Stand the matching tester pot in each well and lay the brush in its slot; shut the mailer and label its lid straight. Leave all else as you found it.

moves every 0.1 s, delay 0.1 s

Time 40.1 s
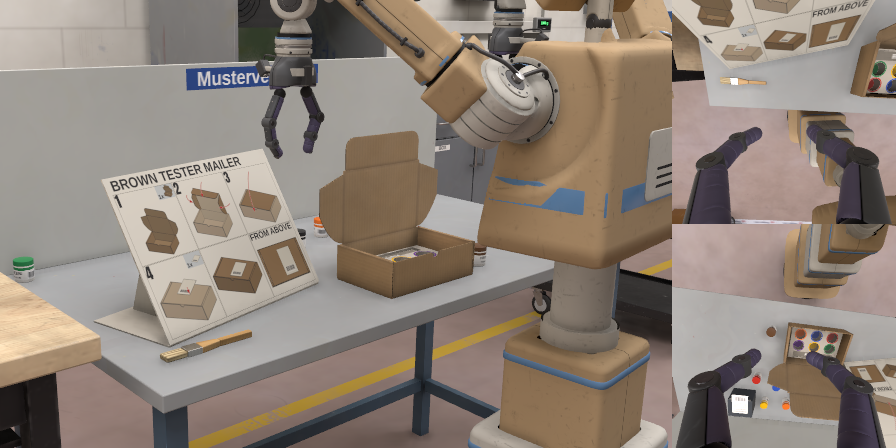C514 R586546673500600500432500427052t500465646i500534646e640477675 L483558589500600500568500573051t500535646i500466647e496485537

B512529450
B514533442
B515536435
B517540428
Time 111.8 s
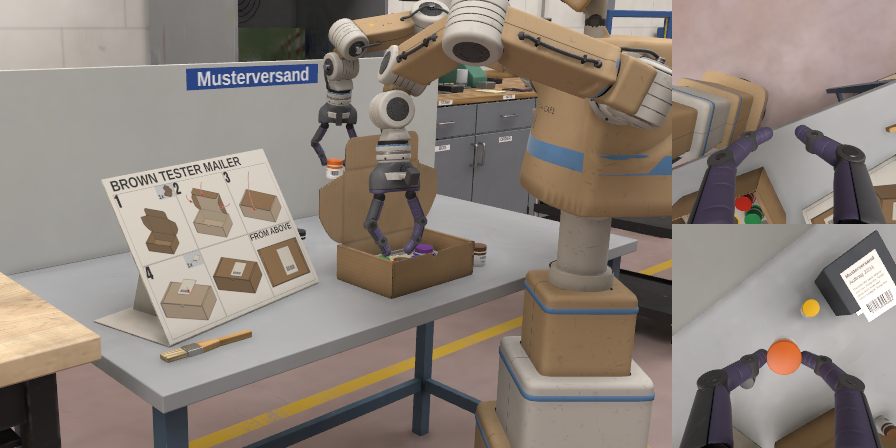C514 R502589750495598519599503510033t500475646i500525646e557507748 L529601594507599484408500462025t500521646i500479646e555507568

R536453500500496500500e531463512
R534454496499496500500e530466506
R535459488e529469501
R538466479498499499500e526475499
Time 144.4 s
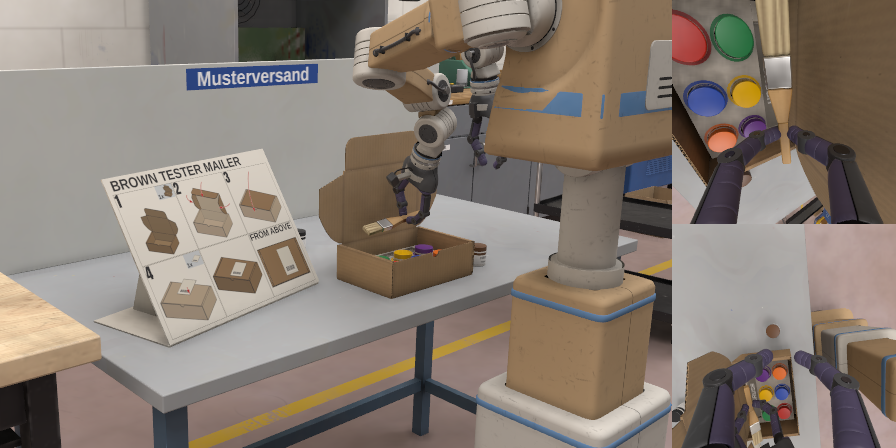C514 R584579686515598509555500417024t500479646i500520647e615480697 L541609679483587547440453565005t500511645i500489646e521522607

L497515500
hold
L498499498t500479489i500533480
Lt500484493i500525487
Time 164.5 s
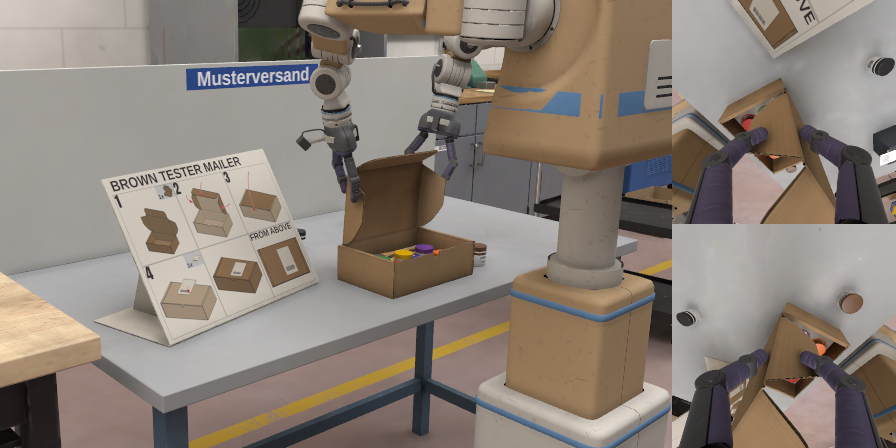C514 R552591697478597487591515460036t500473645i500526647e617501703 L510591658516597521467485593037t500527646i500474646e500500593

R512509479508500509500e516505511 L520509486509500508500i500501501
R514511481509500509500t500502500i500495499e515507508 L518511484510500508500
R515514482510500509500t500506499i500490498 L517514483510500509500
R514516483510500510500t500510497i500484495 L515516484511500509500t500499500
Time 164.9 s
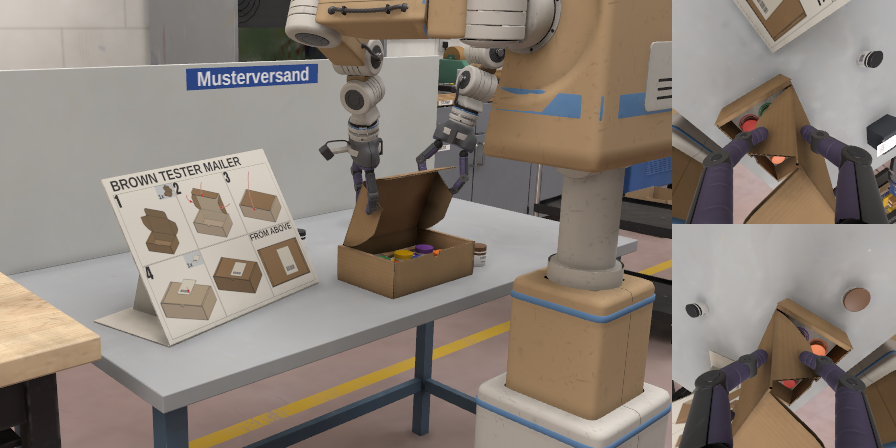C514 R557596689466594499588531464035t500473646i500525646e625503707 L517595653503594534470468590037t500527646i500474647e495503586

R514519484510500510500t500508498i500487496 L515519484511500509500
R512519486510500509500t500505499i500493498 L512519486510500509500
R510517489509500508500t500502500i500499500 L510516489509500508500t500499500i500501499
R507511494t500500501i500501501 L506509493
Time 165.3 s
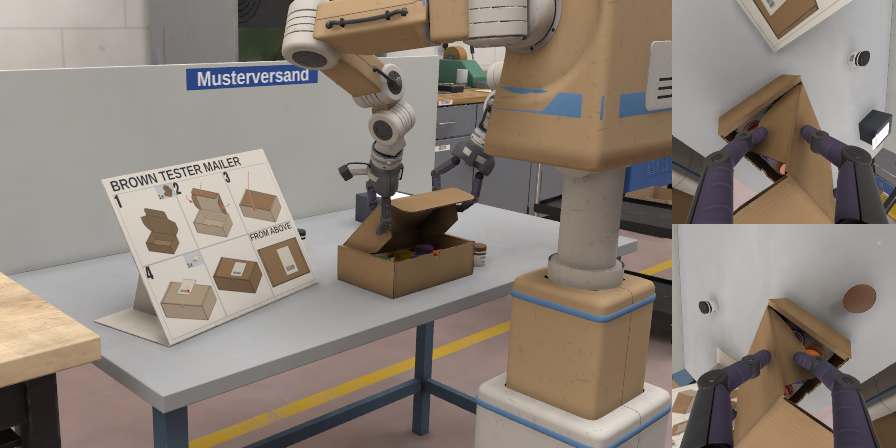C514 R562603684453587513582549470024t500477644i500519645e629511708 L522603647491587548476452584037t500527646i500473648e493511582

Rt500499501i500502501 L503503497
R501501499i500502501 Lt500498499i500502499
R500500499500500500500
R500500499t500499500i500502500 Li500503499
Ri500502500
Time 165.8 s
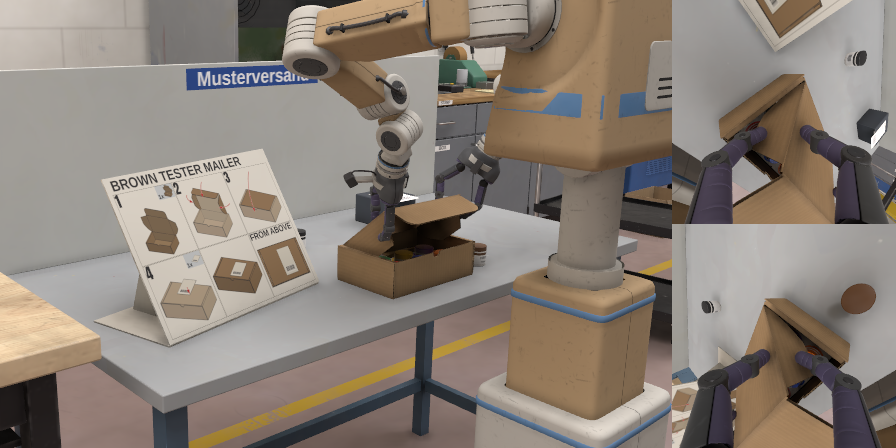C514 R563605683450586515580552471028t500476645i500521646e630514708 L523605646489586550477449583037t500527646i500472647e493515581

R502499500 L501499499500501501500t500501500i500501499
R510496505t500501500i500500501 L500498497499505503500
R520491509498502499500t500501500 L499496495497510505500t500501500e500488504
R530485500494506499500t500498500i500502500 L499495494496513506500e501487504
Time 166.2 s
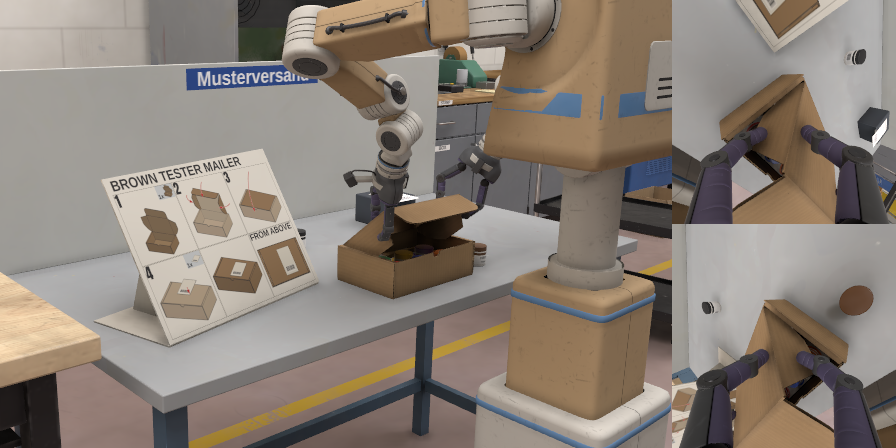C514 R564604684450586515580552471031t500474646i500522646e632514709 L523605646489586550481449584039t500528646i500473646e493514581

R537481487490510498500t500497500i500503500 L500495494495514507500
R533484472488511498500i500505500 L499497495495513507500t500499500i500499501
R527489461487511499500i500504500e496495498 L498498496496513506500
R518494454487512499500i500503500 L497499497496514506500
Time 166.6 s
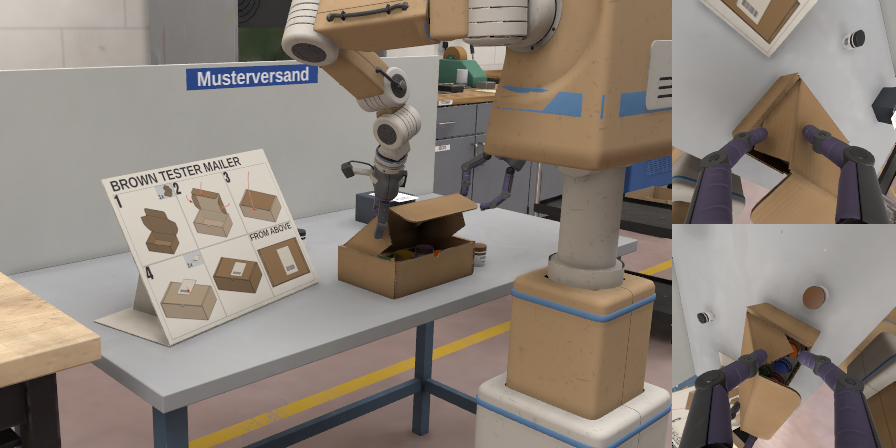C514 R578598679453588509577545455035t500472646i500525646e640509713 L523604644490588546503454589040t500530646i500473646e493509583

R509497451488511499500 L497499498496514507500
R495502451491508499500 L497499498496513507500t500497500
R481505453494505499500 L498499498496512506500t500496500
R472507456496504499500 L499499498497507503500
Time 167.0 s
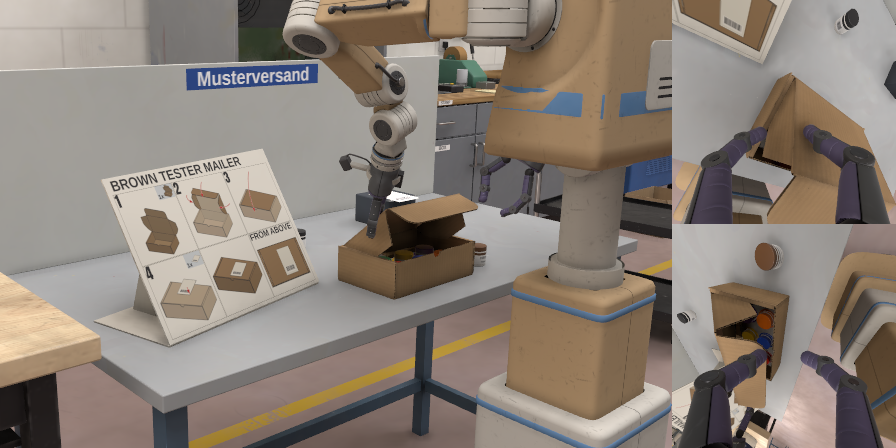C514 R582597659455589501568535436039t500472646i500527646e626511707 L521604644490590543525460588042t500531646i500472647e494506584

R470507459496504500500 Lt500495499
R474506467e470507474 Lt500495499
R478505475498501500500e480505477 Lt500494499
R482504481499501500500
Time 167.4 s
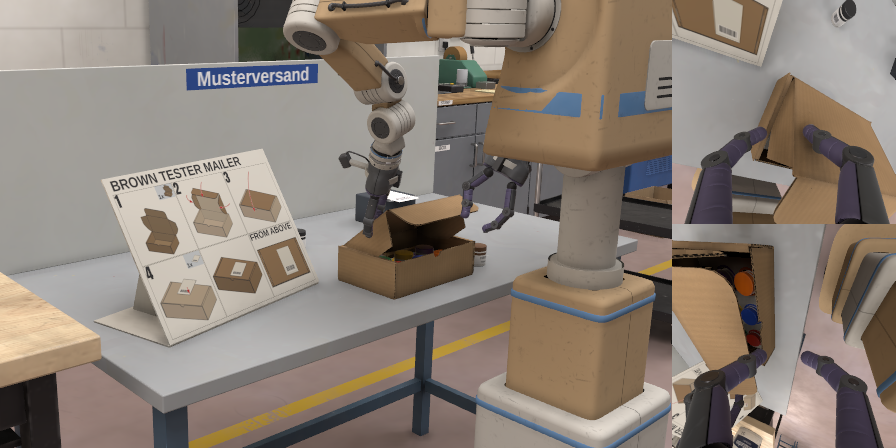C514 R570601642455590498565531431039t500472646i500527646e607515692 L521603644491591541532463587041t500530647i500472647e495505585

R485502486 Lt500495499
R491500492500500501500
hold
Lt500495498
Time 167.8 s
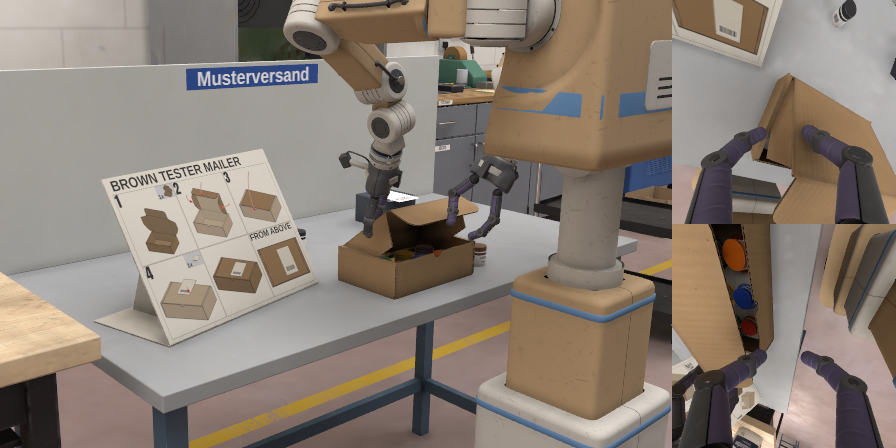C514 R563603636456590498565531430039t500472646i500527646e602517686 L521603644491591541532463587040t500529646i500472647e495505585

hold
hold
R501499499
R499501501
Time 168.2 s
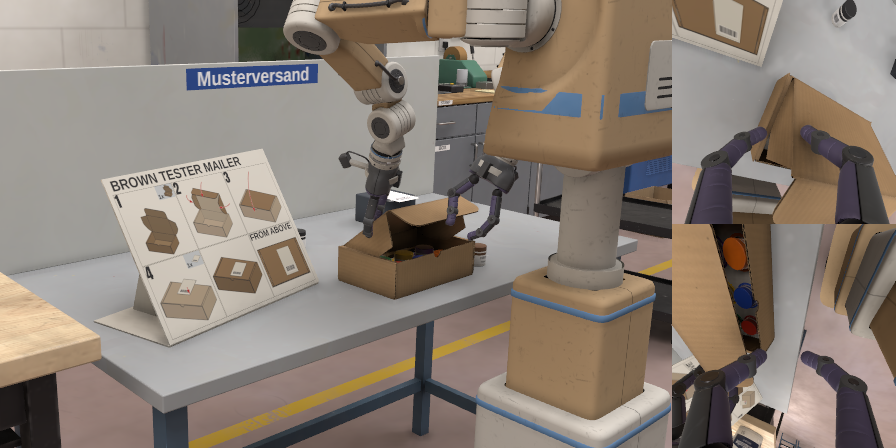C514 R563603636455589498565531430039t500472646i500527646e602517686 L521603644491591541532463587038t500527645i500472647e495505585

R496506506500499500500 Lt500497500
R495510508501499501500
R496512507502500502500 Lt500498500
R496513506503500503500
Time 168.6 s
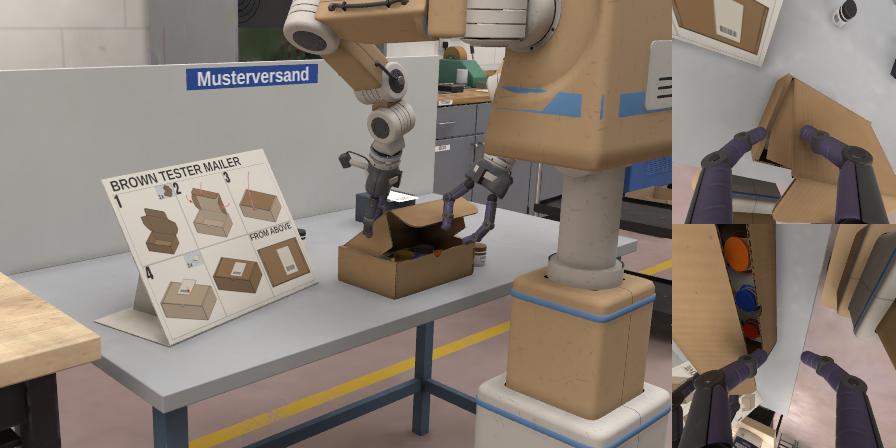C514 R561606638455589499565532431038t500473645i500527646e604519688 L521603643491591541532463587038t500527646i500472647e495505585

R495513506504500504500t500498501
R495512507505500505500t500497501
R494511507506500506500t500496501 Lt500498500
R493511508507500507500 L503502497500500501500
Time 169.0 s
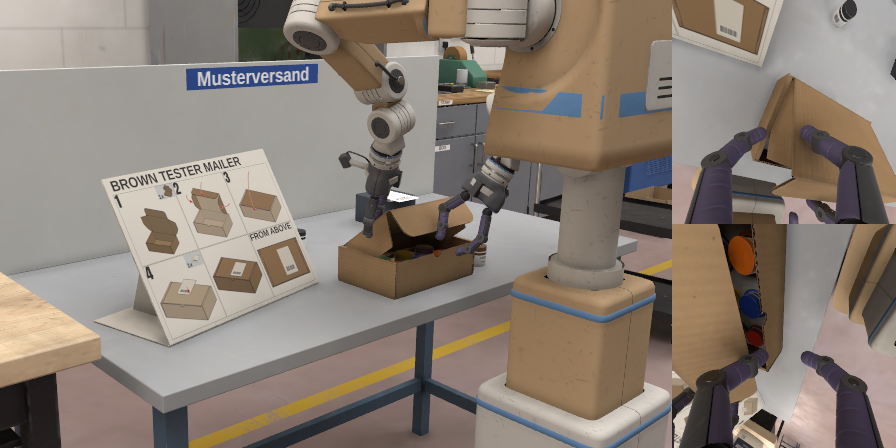C514 R559612641449586504563540434037t500474645i500527646e605523687 L521603643491591541532463587039t500528646i500472647e495505585

R492510509507500507500t500495501 L506506494501500501500
R493509509506500506500 L509511492501499501500t500498500
R495508506505500505500t500493501 L509512492
R497505504t500492502 L509514492500500501500t500497499
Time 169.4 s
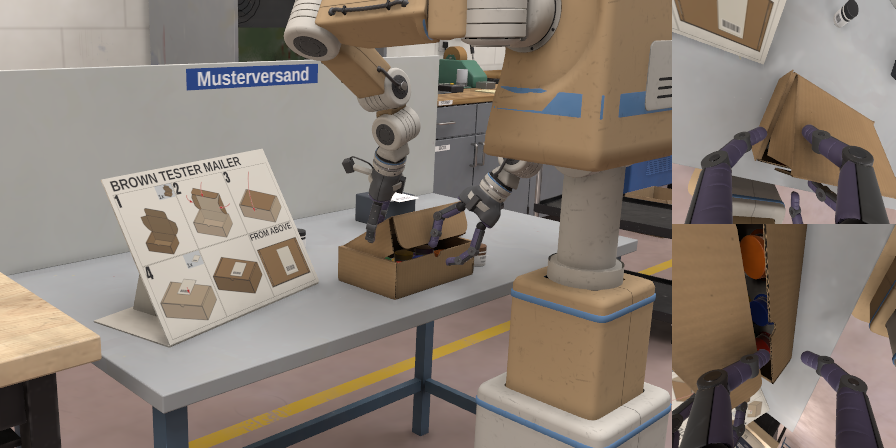C514 R555617645442580512559552438036t500474645i500527646e605527685 L522606641489590543531462587040t500529646i500472647e495507585

R500502501501500502500t500493502 L508513494501501502500e500519496
Rt500493502 L507510495e500519494
L504505497
Rt500492501
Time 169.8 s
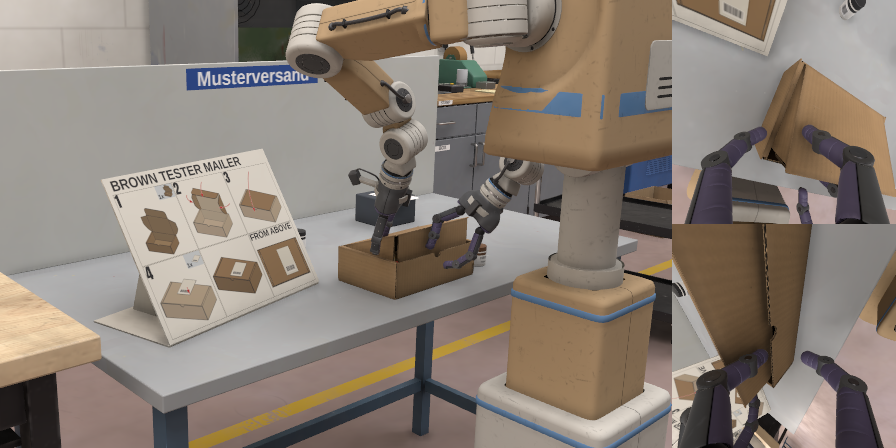C514 R555619645440579513558554439037t500473646i500527646e604528684 L524611640487589544532462587041t500530646i500472647e495514584

hold
Lt500496500
R504496498t500492501
R512492491t500491501
R517487491 L503504498t500496499
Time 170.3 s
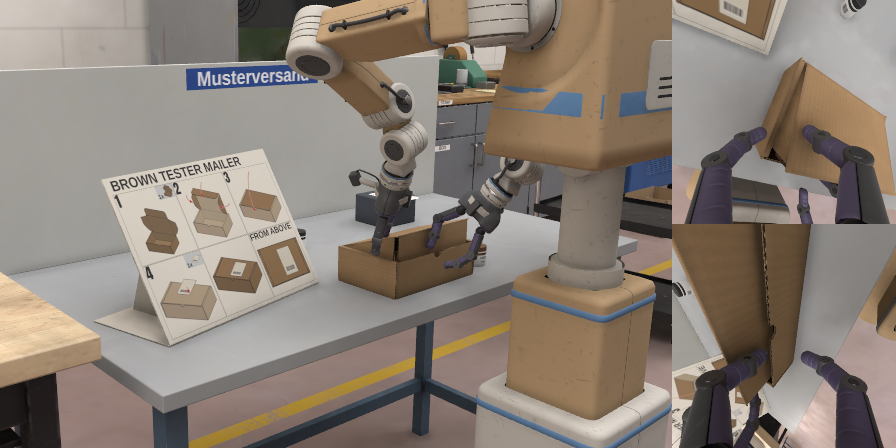C514 R555618645440579513558554439039t500472646i500527646e604528684 L525611640488589544532462587040t500529646i500472647e495515584

R516481496t500499500 L504510497501500501500t500496499
R511482500t500505499e507501508 L504514496
R506490500t500506499e503500503 L504515496501500502500
Rt500505499 L503512497e502514497
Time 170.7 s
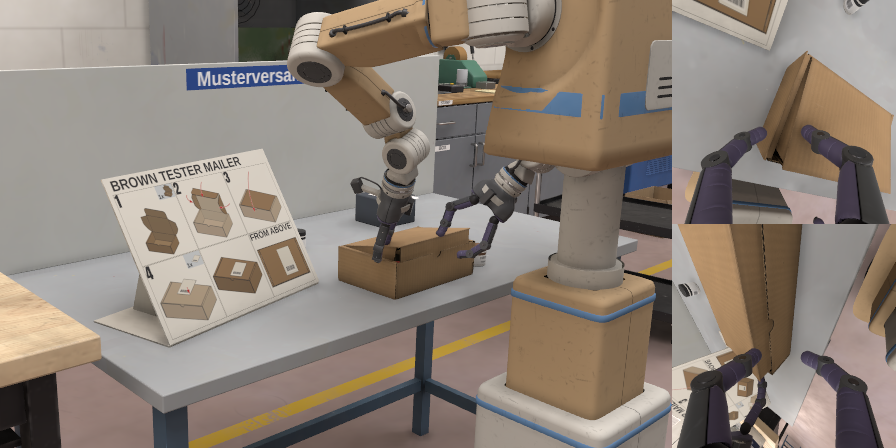C514 R561612643440579513558554439044t500467647i500527646e608530687 L525615639487589545532461586039t500528646i500472647e496518583

R501499499
Rt500501500
Lt500498500
Lt500499500
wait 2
R500498500 Lt500500499
Lt500501500
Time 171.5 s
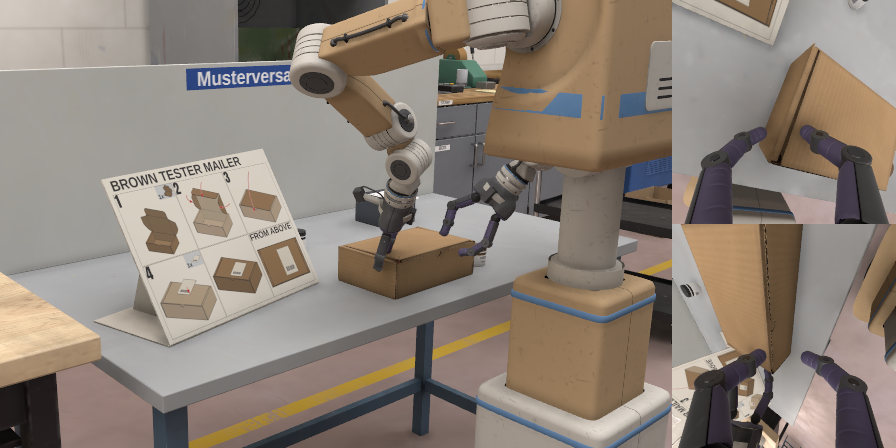C514 R561612643440579513558554439039t500471646i500527646e608530687 L526619638486588545533461586038t500527646i500472647e496522583

hold
hold
L502505499t500501501
L502510499t500501500
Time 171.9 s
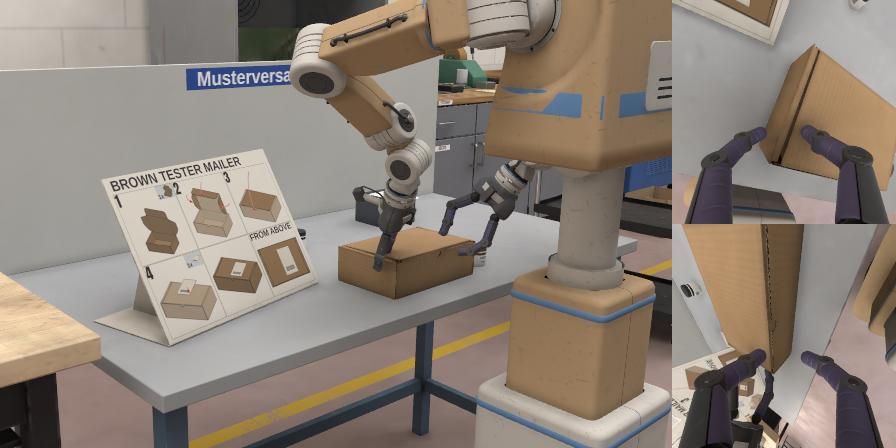C514 R561612644440579513558554439039t500471646i500527646e608530687 L526619638486588545533461586039t500528646i500472647e496522583

L502507499
L501504499500500500500
hold
hold
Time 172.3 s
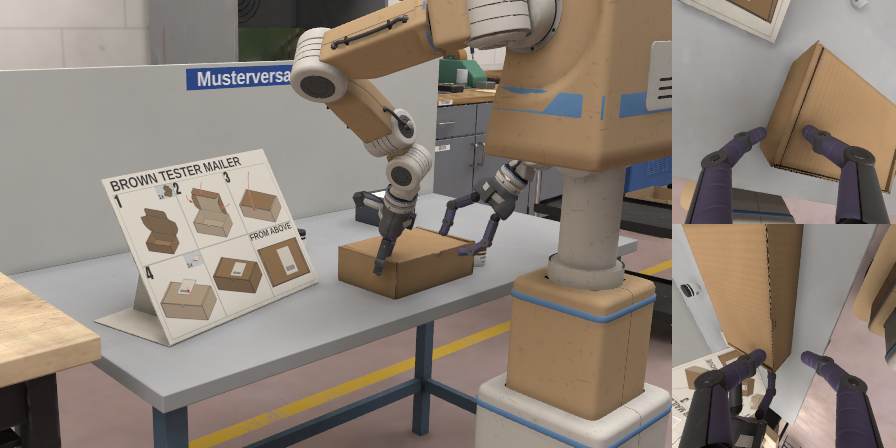C514 R561612643440579513558554439039t500471646i500527646e608530687 L526621638486588546532460586040t500529645i500472647e497524582

R504497510501501500500t500505500i500496500 L502490499t500499501
R507495520 L502478499
R511493530501502501500t500505500i500496500 L501471501
R514492538502502501500t500505500i500496500 L501472500
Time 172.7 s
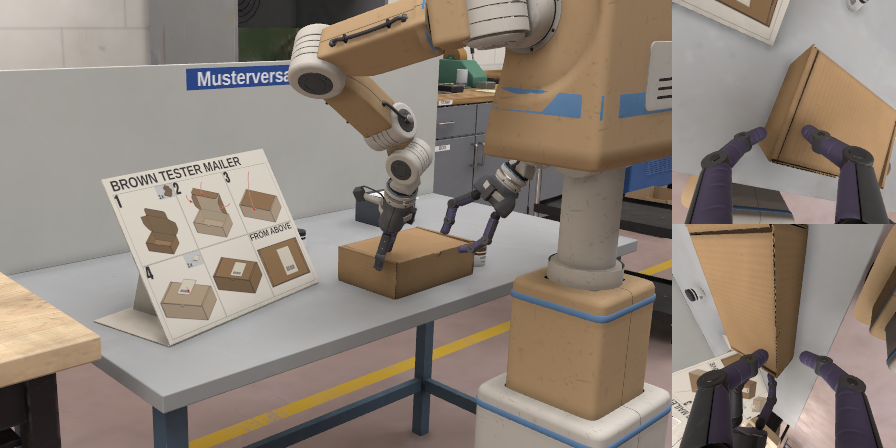C514 R562611648440579514557555439033t500475646i500525646e609527690 L526617638486588546532460586040t500529646i500472647e496521582

R514491541503502501500t500504500i500496500e524477528 L501482500
R513491539502503501500t500501500i500499500e534486529
R511493531501502501500t500504499i500493499e530490522
R508495523501501501500t500501500i500498500e523493515
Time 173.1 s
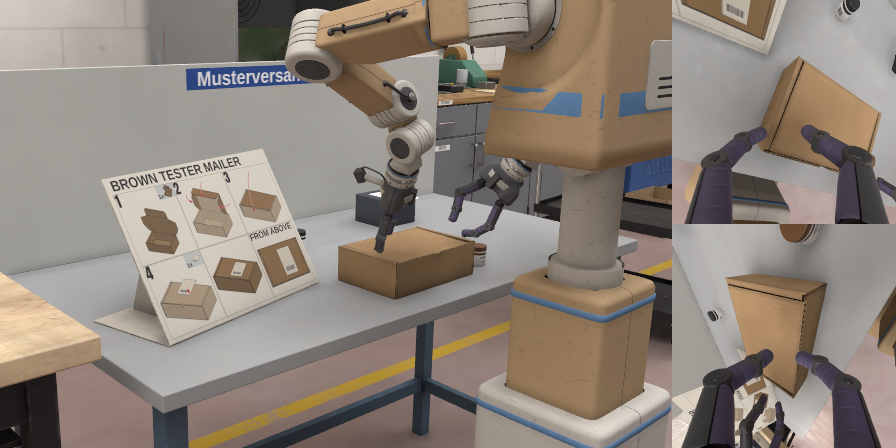C514 R567608665440577519554558439025t500479646i500521646e619519701 L526609638486588546532460586039t500528646i500472647e495516582

R504496512t500504499i500494498e513496508
Rt500499501i500501501e505499503
Ri500501501
hold
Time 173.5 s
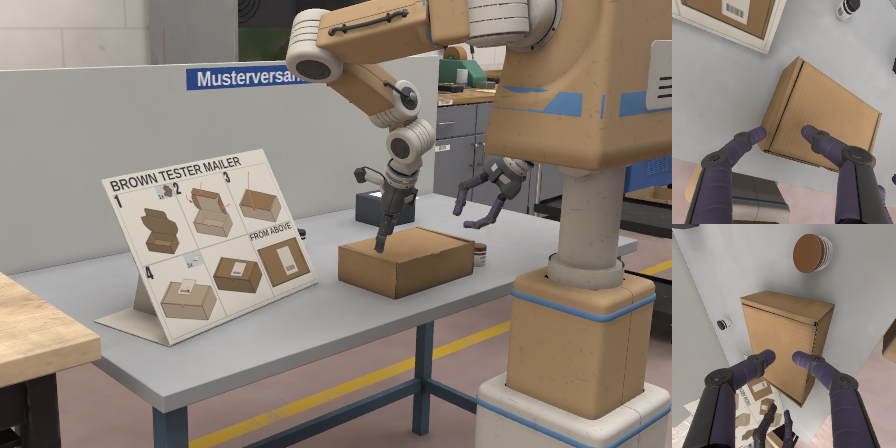C514 R569607672439577521553558439018t500482645i500517645e626517706 L526609638486588545532461586039t500528646i500472647e495516583

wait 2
L500498500
hold
L500498500
hold
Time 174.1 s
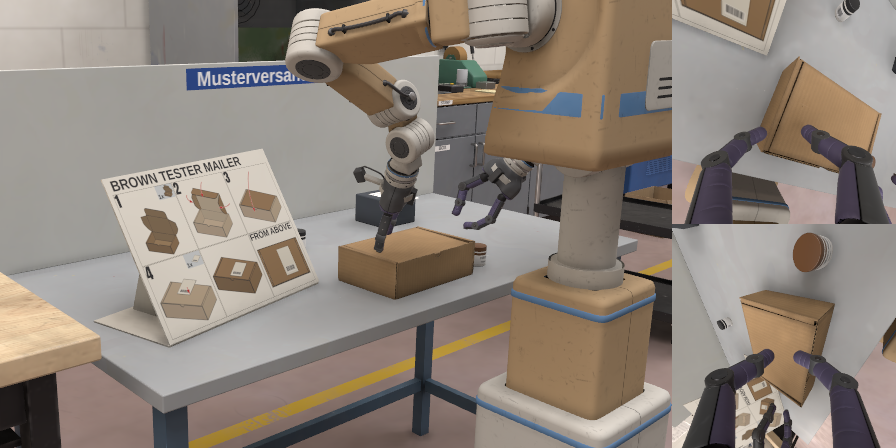C514 R569607672439577521553558439021t500481646i500519647e626517706 L526609638486588546533461586039t500528646i500472647e495516583

hold
L501499499
B503500503
B510500511
B519499523
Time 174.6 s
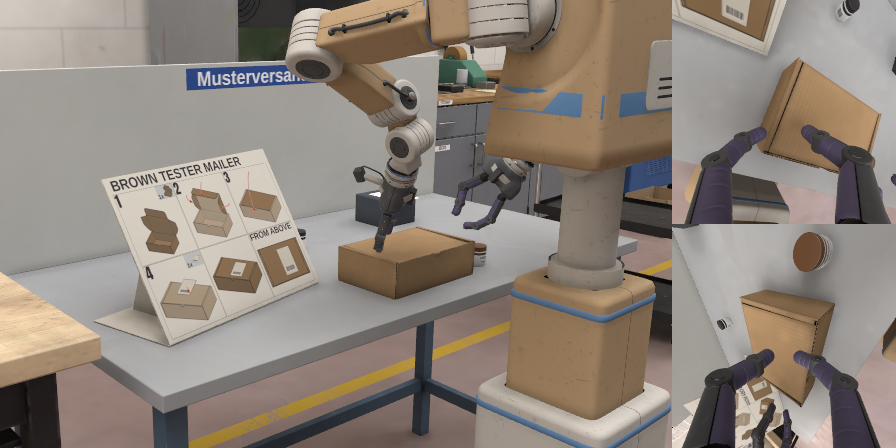C514 R569607672439577520553559439021t500481646i500519647e625517706 L526609638486588546532461586039t500528646i500472647e494516583

B527498532
B531499536
B532499537
R501498498 B527499532
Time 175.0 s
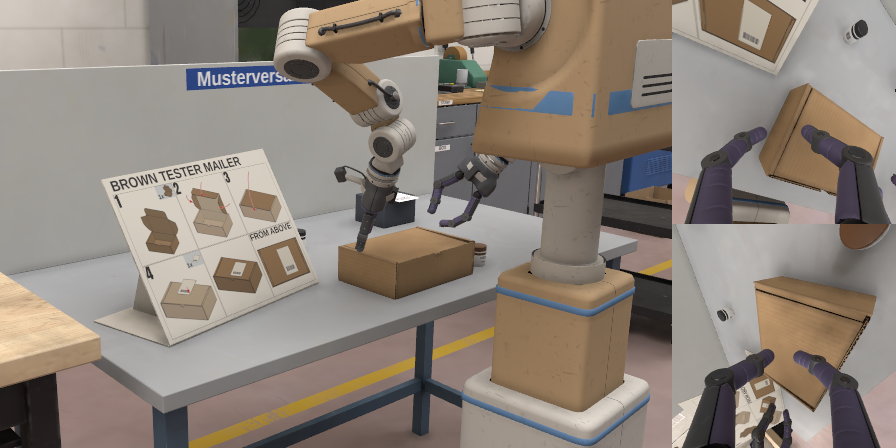C514 R555607676438577515558558444021t500481646i500519647e608517715 L514609639482588544525461589039t500528646i500472647e488516580

B519499523
B509499511
hold
hold
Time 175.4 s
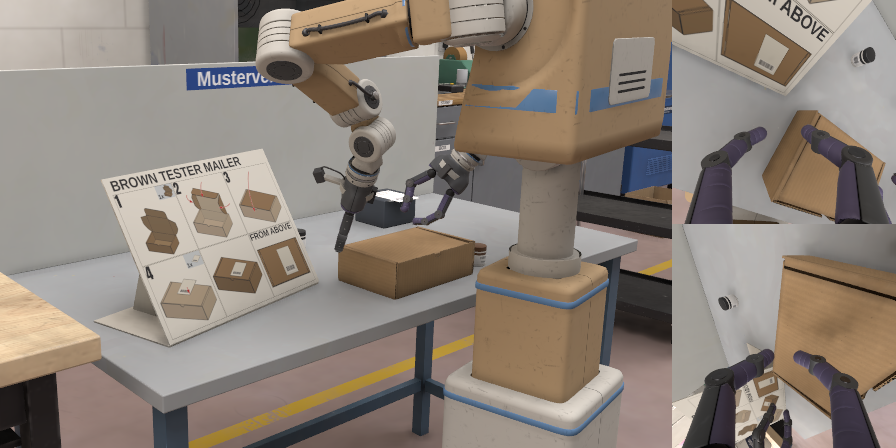C514 R543607678437577510562558448021t500480646i500519647e593517721 L505609638479588543518461590039t500528646i500472647e484516578

hold
hold
hold
hold
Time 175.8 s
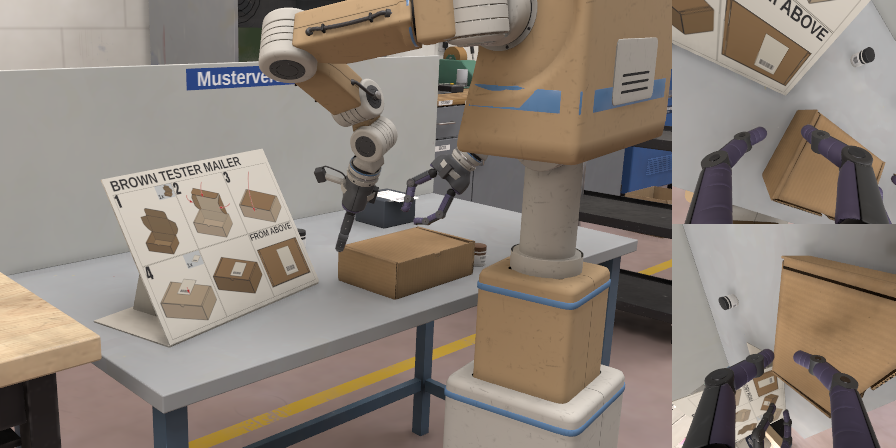C514 R543607678437577511562559448021t500480646i500519647e593517721 L506609638479588543518461590039t500528646i500472647e484516578

hold
R503498512e514498510
R504498526e531500519
R506498540e546500525
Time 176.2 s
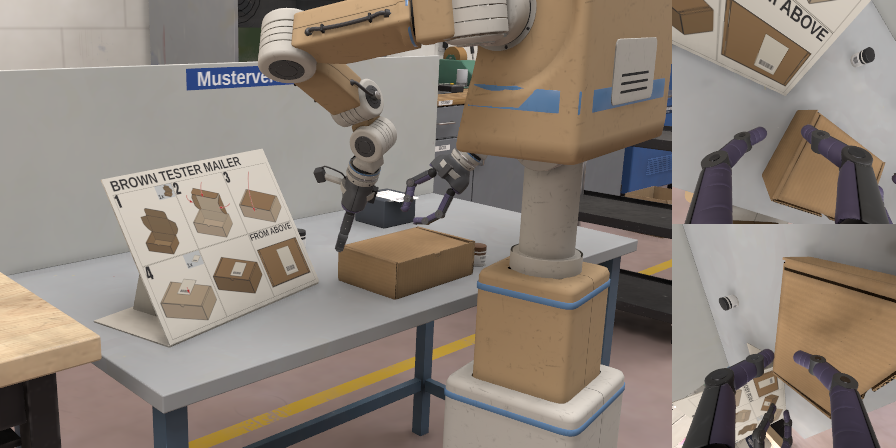C514 R543606680437577511562558448021t500481646i500519647e596517722 L506609638479588543518461590039t500528646i500472647e484516578

R508498547e553501523
R508497552e557502519
R508496551e553501513
R508497551501501501500e547503507
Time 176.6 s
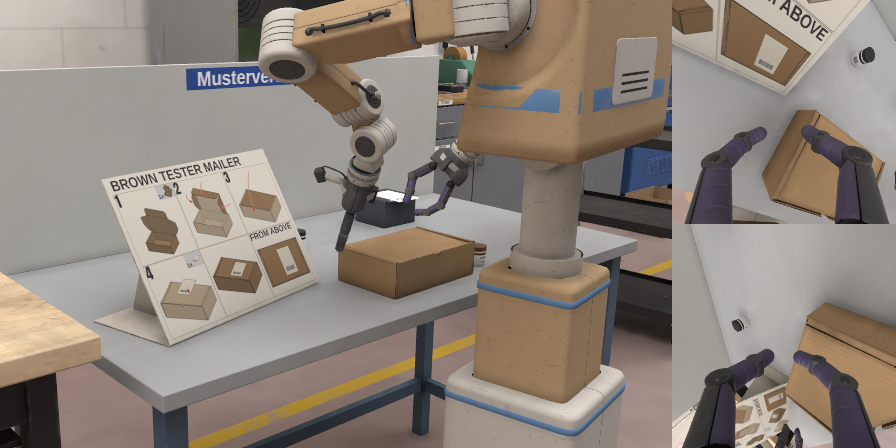C514 R546606700437577511562558448021t500480646i500519647e617517732 L506609638479588543518461590039t500528646i500472647e484516578

R508497551502502501500e537502503
R508497551503503502500e526498502
R508497550504505503500e517497501
R508497549504505503500
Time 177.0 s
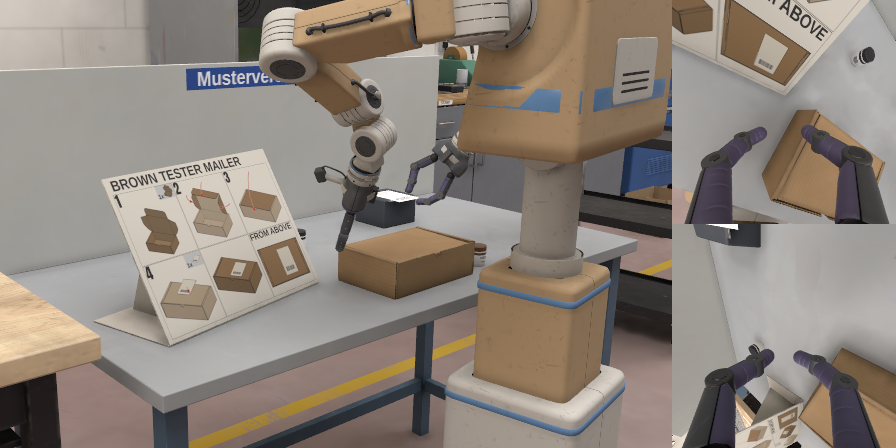C514 R549605723436576514560561448021t500480646i500519647e634517735 L506609638479588543518461590039t500528646i500472647e484516578

R508497549504505502500
R507497550505505502500
R507497550505505502500
R508497548505505502500
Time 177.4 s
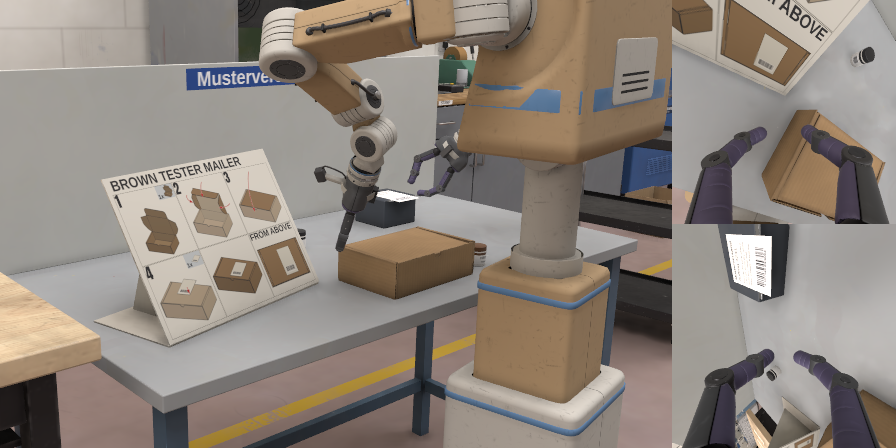C514 R552605746435572523554566447021t500480646i500519647e640516735 L506609639479588543518461590039t500528646i500472647e484516578

R507498543504505502500
R505503530503504502500
R502507516502502501500
R501505506
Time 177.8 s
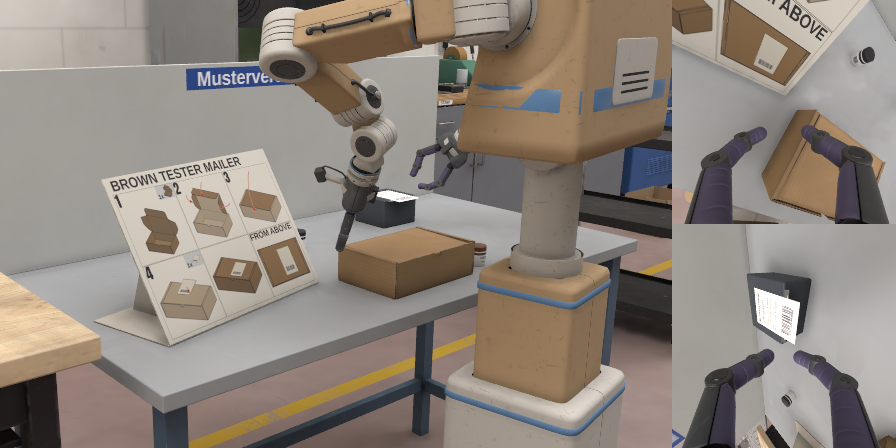C514 R554606765434569531549570448021t500480646i500519647e640517735 L506609639479588543518461590039t500528646i500472647e484516578

R501501501501501500500
hold
hold
hold
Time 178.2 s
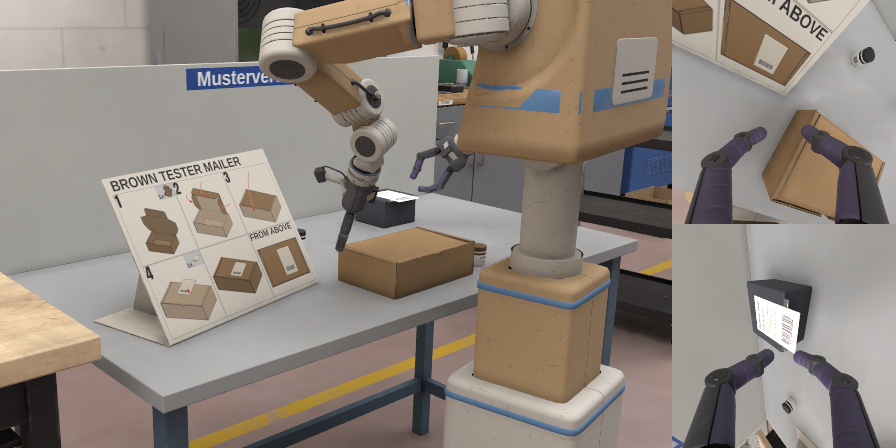C514 R554607767435568533548571448021t500480646i500519647e639519734 L506609639479588543518461590039t500528646i500472647e484516578

hold
R499498497
hold
R499498498
hold
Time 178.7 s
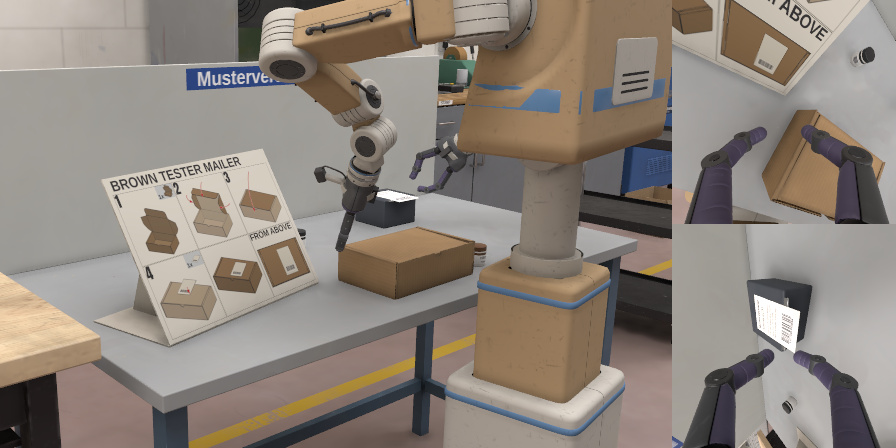C514 R554607767435568533548571448021t500480646i500519647e639519734 L506609639479588543518461590039t500528646i500472647e484516578

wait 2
R499506500
R497514501e485509498
R496517502
R495516503
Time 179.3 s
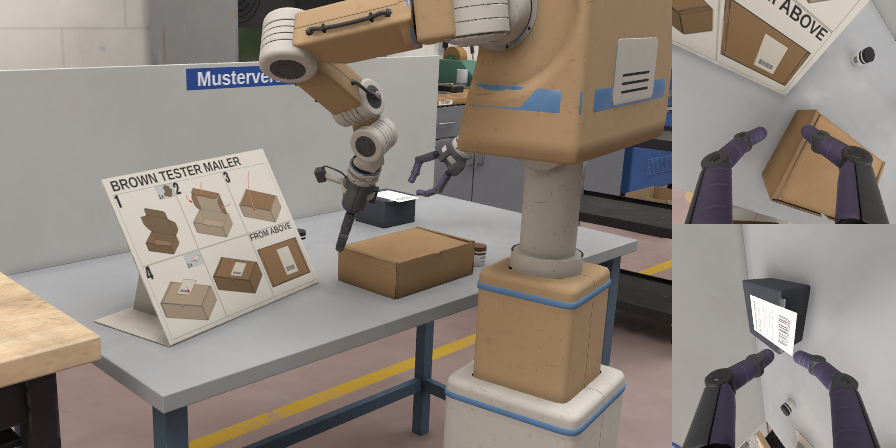C514 R553611767435568532548571448021t500480646i500519647e636521734 L506609638479588543518461590039t500528646i500472647e484516578

R495512504
R495507506
R494504507
R493502506
